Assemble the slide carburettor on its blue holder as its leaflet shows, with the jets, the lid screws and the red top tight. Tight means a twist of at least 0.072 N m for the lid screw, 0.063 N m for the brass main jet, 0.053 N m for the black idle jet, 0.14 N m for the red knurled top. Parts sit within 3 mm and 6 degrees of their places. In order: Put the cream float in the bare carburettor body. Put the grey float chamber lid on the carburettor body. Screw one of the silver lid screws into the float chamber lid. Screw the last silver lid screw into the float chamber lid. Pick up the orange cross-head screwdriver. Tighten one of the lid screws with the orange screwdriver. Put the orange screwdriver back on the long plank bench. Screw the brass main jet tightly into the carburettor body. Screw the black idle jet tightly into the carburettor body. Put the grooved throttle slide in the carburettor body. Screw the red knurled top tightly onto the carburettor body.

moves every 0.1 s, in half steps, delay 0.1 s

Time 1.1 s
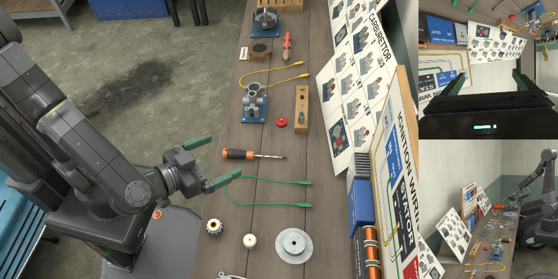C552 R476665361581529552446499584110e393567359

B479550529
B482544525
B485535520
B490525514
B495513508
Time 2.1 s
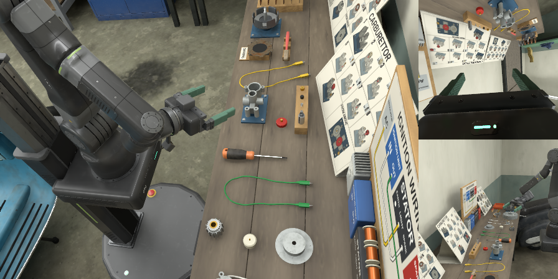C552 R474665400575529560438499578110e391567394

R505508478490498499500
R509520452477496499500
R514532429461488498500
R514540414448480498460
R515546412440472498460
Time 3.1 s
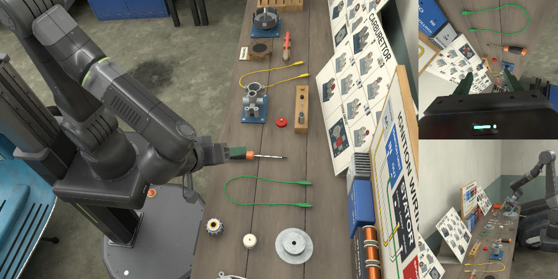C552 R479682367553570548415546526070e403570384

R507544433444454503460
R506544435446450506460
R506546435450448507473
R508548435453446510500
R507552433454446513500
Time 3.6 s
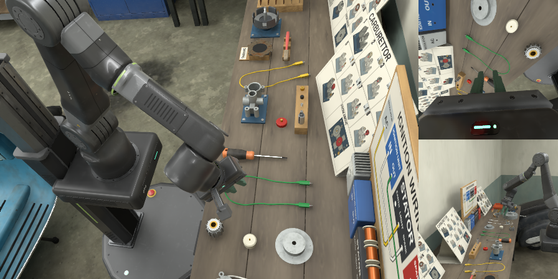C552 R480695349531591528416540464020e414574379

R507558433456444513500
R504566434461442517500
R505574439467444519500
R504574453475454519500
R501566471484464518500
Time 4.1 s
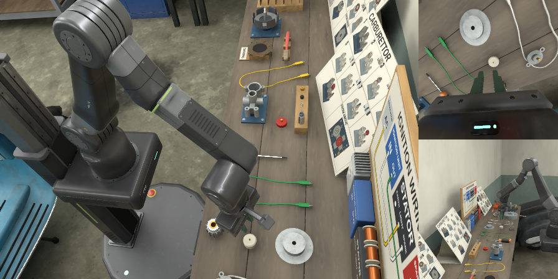C552 R482712331508600505445508417020e431584373

R498548487492478512500
R496528499
R497512501
hold
hold
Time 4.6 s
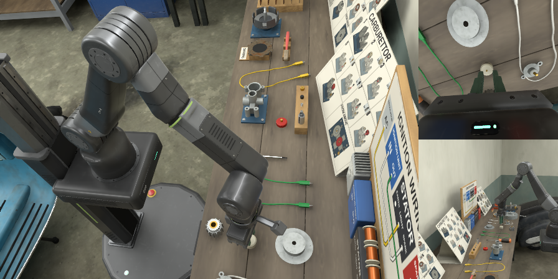C552 R482722328500600500456500410020e440591369

hold
hold
hold
R497498501
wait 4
R499498504
hold
R497498501
R497498501
hold
hold
R499514504
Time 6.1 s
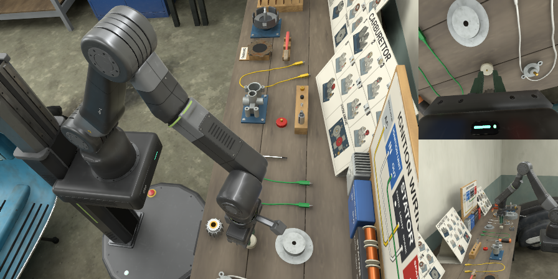C552 R482722328500600500456500410020e440591369

R498530508
R498534506
R499526504
hold
R499502502
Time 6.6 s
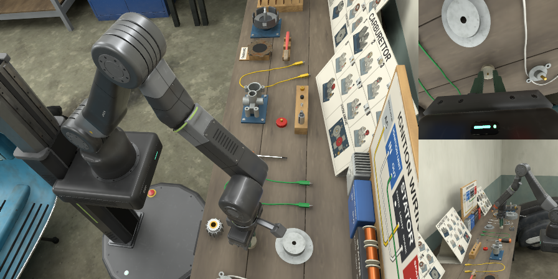C552 R482728329500600500456500410020e444594368

hold
R497498501500500500480
R497498501
hold
hold
hold
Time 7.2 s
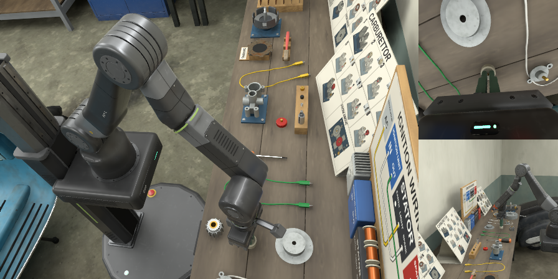C552 R482729329500600500456500410003e444594367

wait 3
R499490502
R499480504498498499500
R502462515498496499500
R502442532500492500500
R505428558500486500500
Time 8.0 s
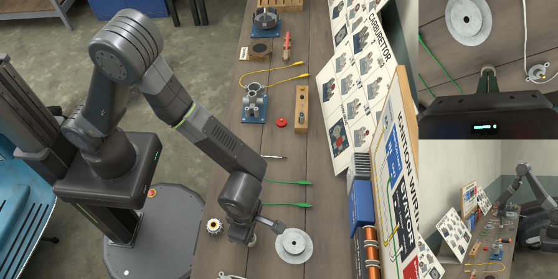C552 R482725330500600500457500410003e442592370

R508424580500480500500
R511432598502478501500
R512444607502476501500
R513456613500472500500
R511464617500470500500
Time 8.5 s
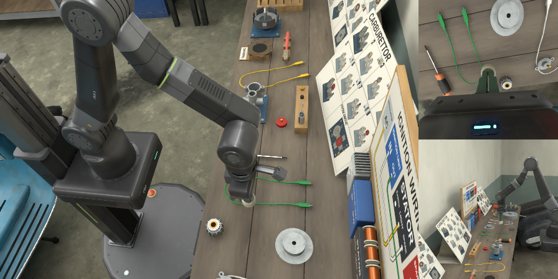C552 R485706352500600500474500403003e431580386

R511470617502470501500
R513474617502470501500
R513480619502468501500
R513482619502466501500
R515486620502466501500
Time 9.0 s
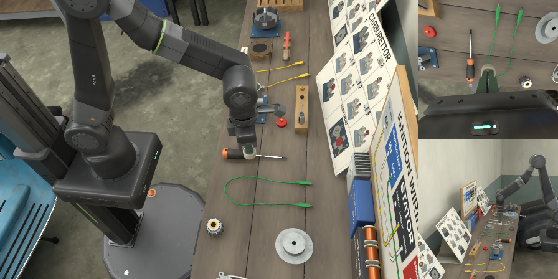C552 R489699384500600499503499400003e424576401

R515490620502468501500
R515492620503470499500
R515494620503470499500
R513498619500470500500
R514502622500472500500
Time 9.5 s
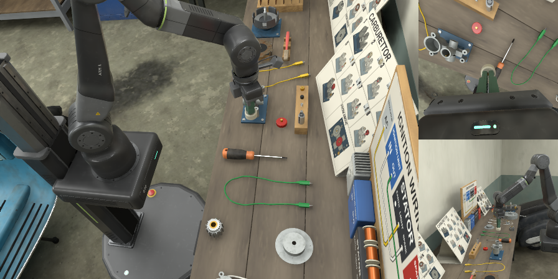C552 R494696417500600500532500405003e424576414

R514506622503476499500
R513510617502478501500
R513512605502482501500
R510516587503486499500
R505518556503492499500
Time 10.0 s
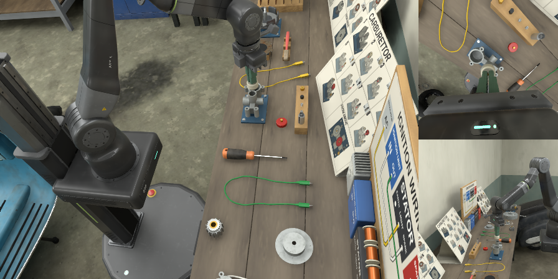C552 R498698449500600499553500415003e428581429

R502516528
R501510509500498500500
hold
hold
hold
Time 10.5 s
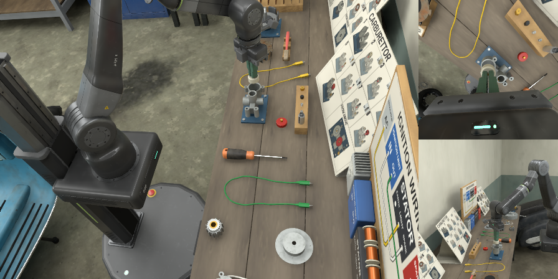C552 R499701457500600500556500417003e431585434

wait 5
R497498495
hold
hold
hold
R497514497
R497530497
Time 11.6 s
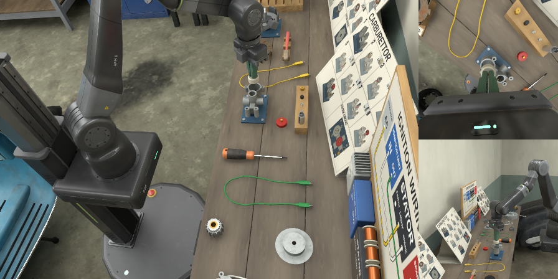C552 R499702457500600500556500417003e431584434

R497536497
R498532499
R496528499
R498526499
R497528497
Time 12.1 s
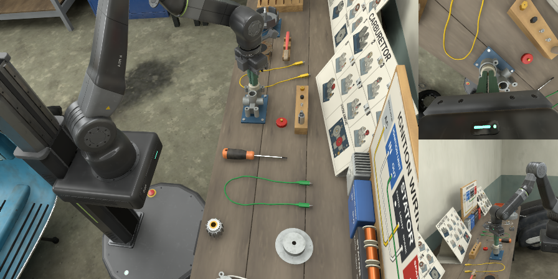C552 R499711457500600500556500417003e434588436

R497526497
R497522497
R499520497
R499512497
hold
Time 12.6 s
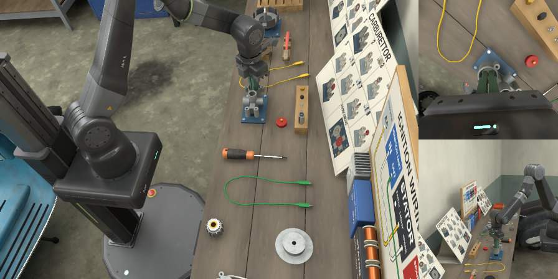C552 R499718457500600500556500417003e438591438

hold
R497498497500500500515
R497498497500500500506
hold
hold
hold
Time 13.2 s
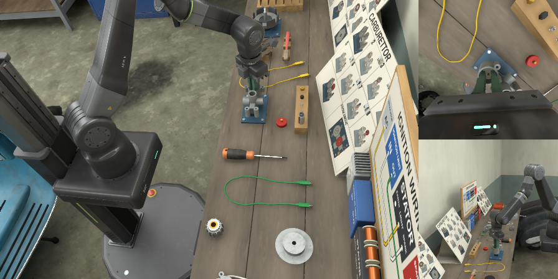C552 R499718457500600500556500417011e438591438

R499498496500500500500
hold
R498498499
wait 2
R499478497
R497454495501500498500
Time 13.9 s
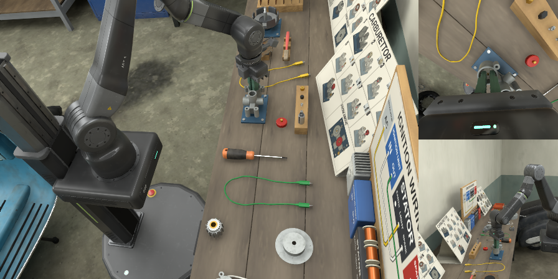C552 R499717457500600500556500417007e438591438

R494440473499496491500
R490434444495490484500
R486440418486486483500
R481448400480484485518
R478458390475480488500
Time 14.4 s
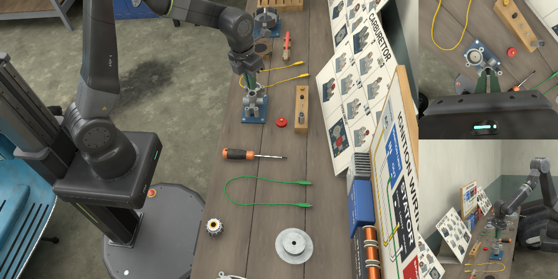C552 R496702443511599494562489422007e427581429

R475466385471478491531
R477474381468476494500
R477478380466476495500
R475482379463474497500
R475486381462474501500
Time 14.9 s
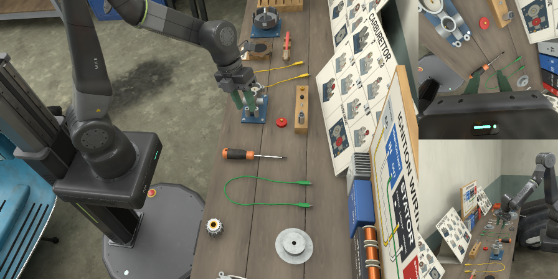C552 R490694412521593471575465444038e416574418

R475490381463474503500
R475492379465474506500
R475496379465476510500
R475498381467478513500
R472502382470480514500
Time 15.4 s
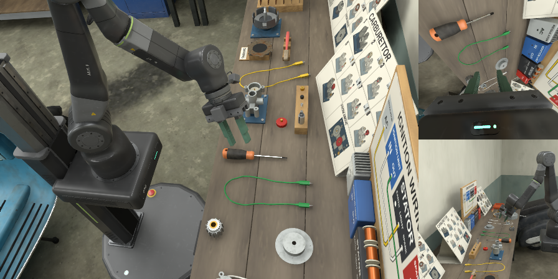C552 R483692379525581448588458477038e413572409

R472506382472482514500
R472510382476484517500
R472512384479486519500
R473516387482488517500
R473520387484490518500
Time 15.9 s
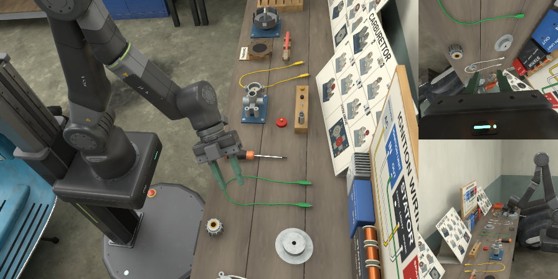C552 R476694348523573435595470499038e417573397

R472526388486492519500
R472530390488492517500
R471538392493494517500
R472546395495494517500
R476556404496494518500
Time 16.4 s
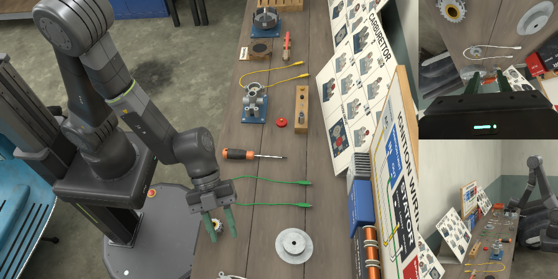C552 R468703318516569430599487509038e424579376

R478562417499494516500
R482560438502496513500
R488554458503496509500
R493538481502498507500
R495522494
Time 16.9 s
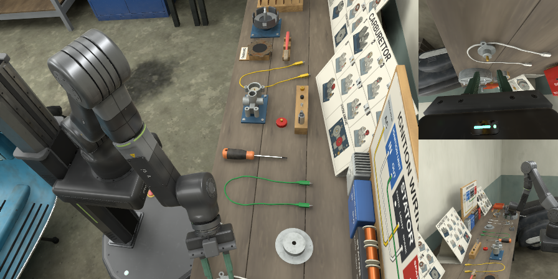C552 R463719300510572431599499513038e430590355

R497508501
hold
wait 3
R499500502
hold
R499498502
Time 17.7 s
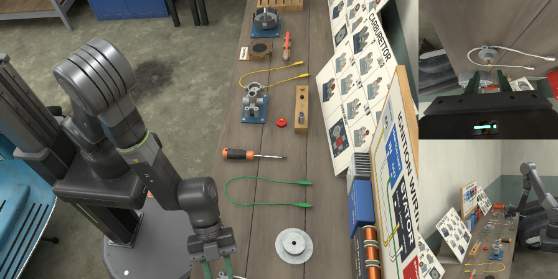C552 R463721299509572431599500513038e431593352

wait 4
R499498504
hold
R499498504
hold
hold
R500512506
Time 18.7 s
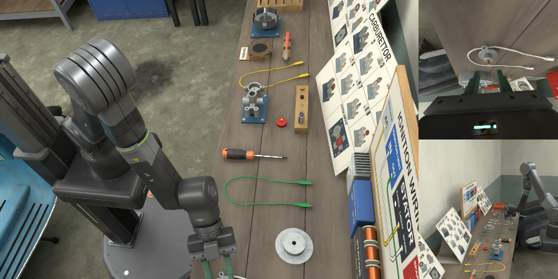C552 R463721300509572431599500513038e431593353

R503524509
R504528508
R501526504
R497526501
R497522501
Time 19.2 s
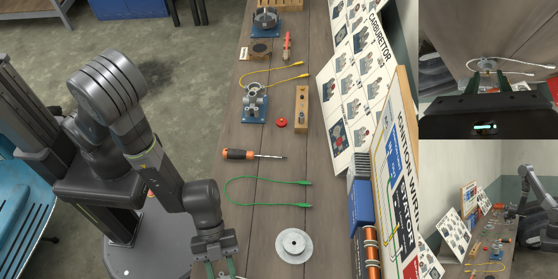C552 R464727301509572431599500513038e435597350

R499512502
hold
hold
R497498503500500500462
hold
hold
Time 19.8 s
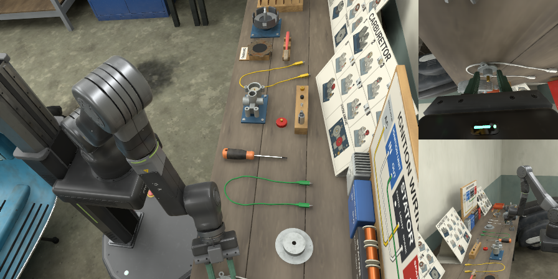C552 R464730301509572431599500513038e437600348

hold
hold
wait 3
R499490502
R501480504
R503462518497496497500
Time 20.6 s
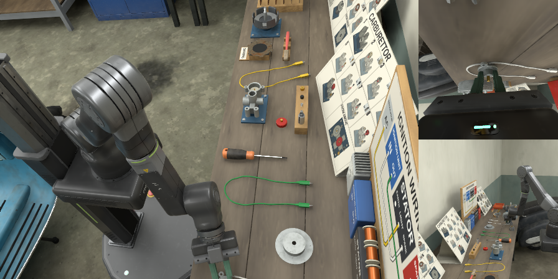C552 R464729301509572431599500513021e437599348

R508442534495494496500
R512428561495490496500
R518426581495486496500
R522434597496482499500
R523446606497480501500
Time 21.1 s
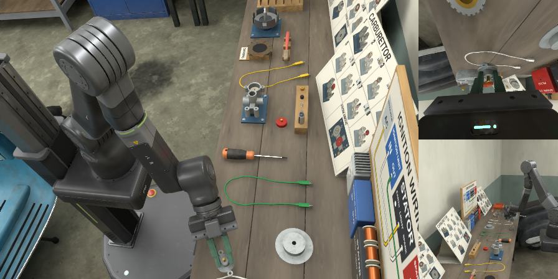C552 R467714313516569429598498521021e431587363

R525456613499478502500
R526462615499474502500
R526468615499474502500
R526474617499472502500
R525480619499472504500
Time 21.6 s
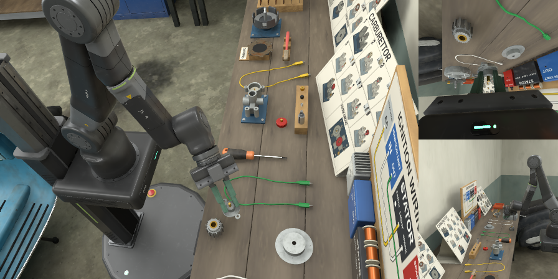C552 R474702343530568434591500541021e425577386

R527482620499472502500
R529484620501470503500
R527486620501470503500
R527488620501470503500
R529490620500472500500
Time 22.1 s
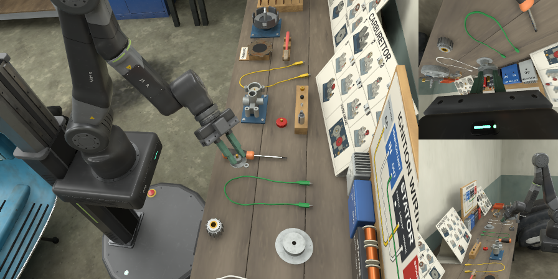C552 R482698376545569443576503564021e420574404

R528494622502474501500
R527496622502474501500
R527498622502476501500
R527500622504478501500
R527502622504478501500
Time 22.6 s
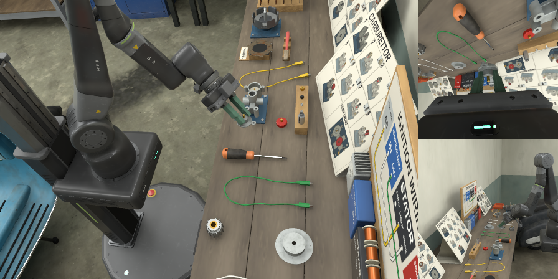C552 R490696410557570456559503581021e419575418

R525504619504480499500
R525508619504482499500
R524510617504484499500
R521516605502486501500
R517518587502488501500
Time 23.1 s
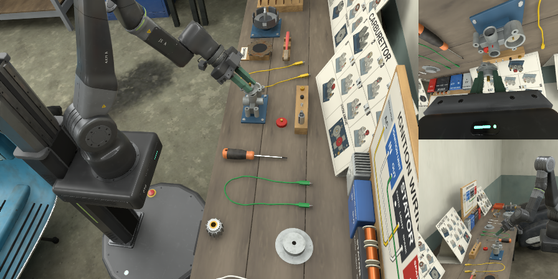C552 R497698443563571469543500590021e421580433

R510518556502492501500
R504516527502496501500
R502510507
R500502500
hold
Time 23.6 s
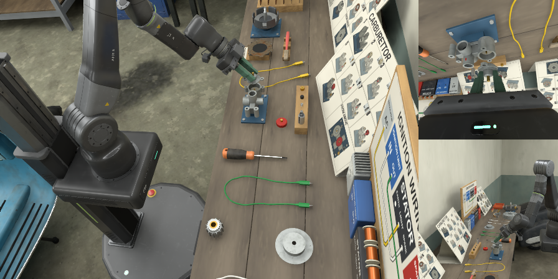C552 R500703457565572474538500593021e425584441

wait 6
R499498496
hold
hold
hold
R499516497
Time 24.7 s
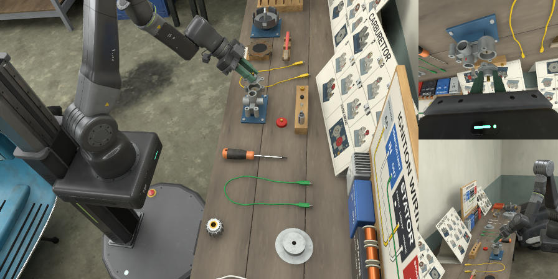C552 R500703456565572474538500593021e425584441

R499534497
R498534499
R498524499
R497518497
R497514497
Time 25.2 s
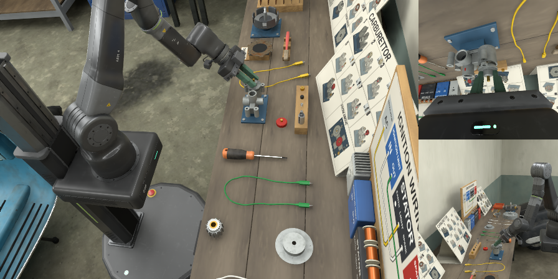C552 R500710456565572474538500593021e429588444

R499508497
hold
hold
R499500496500500500515
R499500496500500500511
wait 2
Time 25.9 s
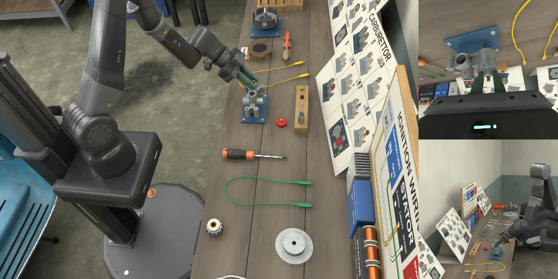C552 R500711457565572474537500593021e430589445

hold
R498498499
hold
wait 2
R499486497
R504474495500504500500
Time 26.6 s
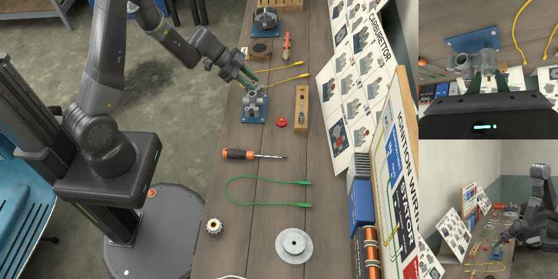C552 R500711456565572474538500593032e430589445

R524474483503516499500
R548484469507530498486
R566492458509544505500
R569500455513556512500
R562506457519558519500
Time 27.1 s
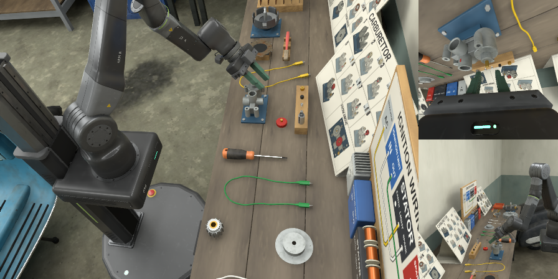C552 R510707450557574464556496583027e432589443

R554510462526554523500
R549512469536548526500
R548514475542544528500
R549518478546538527500
R550524480549534524500
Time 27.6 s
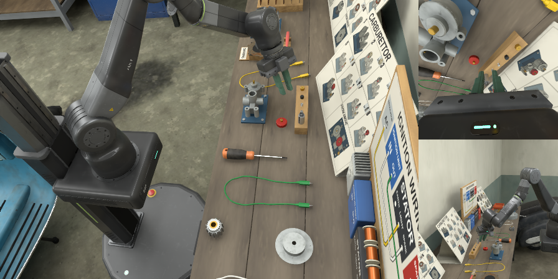C552 R525710441520593468589496545018e446597438

R546530481542526520500
R536532486533518515500
R519526493520510509500
R506518495
R499508497502500501500
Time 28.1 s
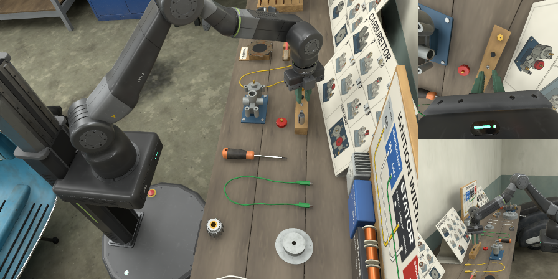C552 R537718437500600500597500524018e460607429

R496502499
hold
hold
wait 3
R497510501
R496522505
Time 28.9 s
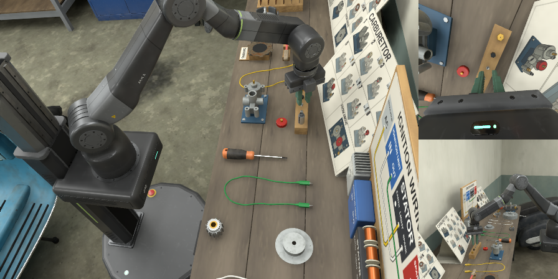C552 R537720437500600500597500524018e461608428

R497524503
R497518501
hold
R498502499
R499498497500500500482
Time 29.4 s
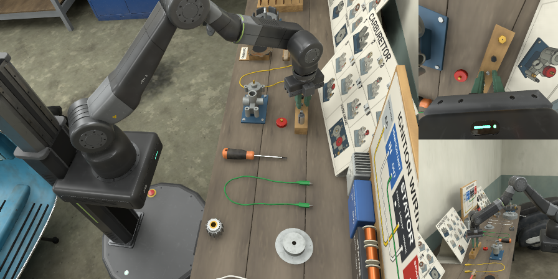C552 R536725438500600500597500524018e462610430

hold
hold
hold
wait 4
R498484499
R496466499
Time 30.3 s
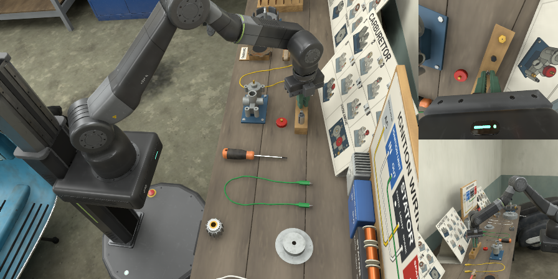C552 R536724437500600500597500524008e462610430

R489448501500502500500
R479434506500506500500
R462422515500508500500
R445418522500510500500
R426430529500514500500
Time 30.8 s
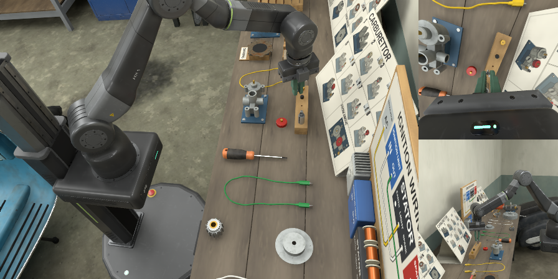C552 R531708440500600500598500519008e455601429

R414448534499516502500
R404468537499514502500
R401486540500514500500
R401506540500514500500
R406524538501512503500
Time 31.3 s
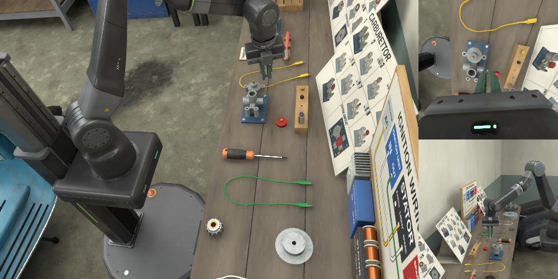C552 R506698451501600500600499505008e435586430

R428538528502510501500
R450542518500506500500
R472534508
R489524503502502501500
R496512499
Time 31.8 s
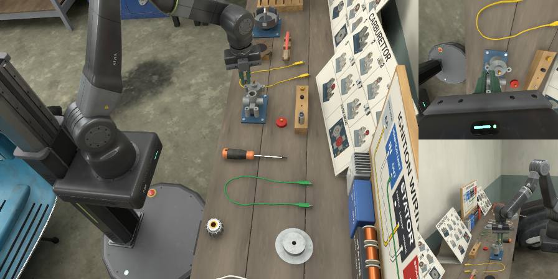C552 R492708457500600500600500499008e430584435

R498502499500500500500
hold
hold
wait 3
R499500497
R498504499
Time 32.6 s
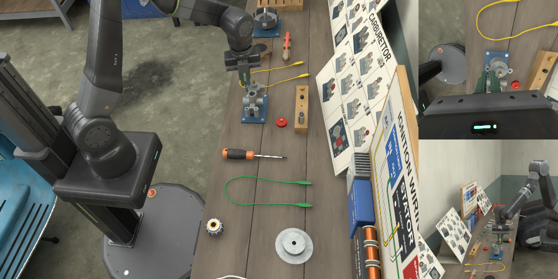C552 R492709457500600500600500499008e430585435

R497508501
R497508501
R498506499
R499506497
R499508497
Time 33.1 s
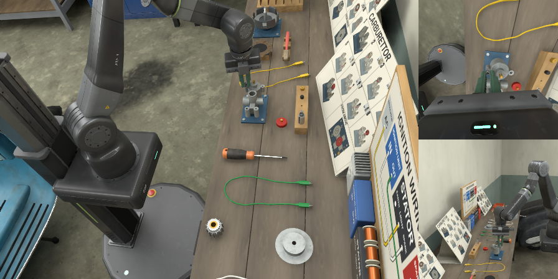C552 R492711457500600500600500499008e431586436

R498508499
R498506499
R499502497
hold
hold
R496502499500550500500
